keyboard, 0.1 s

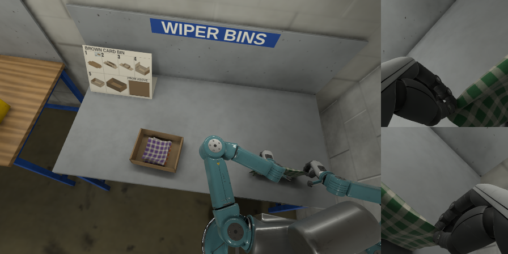R 649 1017 254, 0 100 -2, 21 2 98, 0, tips 15 42 122, 20 56 125, 5 57 124. L 423 1018 303, -1 100 -2, -21 -2 -98, 0, tips 15 -46 122, 22 -52 124, 3 -54 125. Base. Camera 1978, 4 90 44, 100 -5 0

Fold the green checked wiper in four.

R> d1 f4 w6 L> d1 f4 w6
